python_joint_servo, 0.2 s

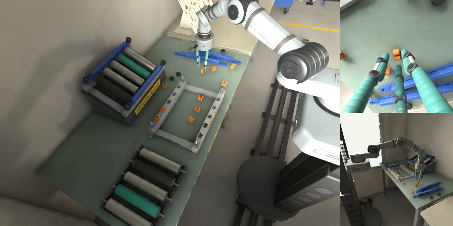R joints 2 29 68 57 -18 64 23, 635 -258 53, -1 -1 -100, 95 32 -1, 34. Torso joints 865. Base. Camera 329 596 799, 35 -49 -80, -88 -47 -10
arm.servo_j([0.029, 0.511, 1.192, 0.998, -0.316, 1.120, 0.404])
arm.gripper.move(0.034)
torso.move(0.865)
base.move(0.000, 0.000, 0.000)

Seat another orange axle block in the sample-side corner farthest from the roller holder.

arm.servo_j([0.031, 0.509, 1.239, 0.982, -0.303, 1.079, 0.417])
arm.gripper.move(0.027)
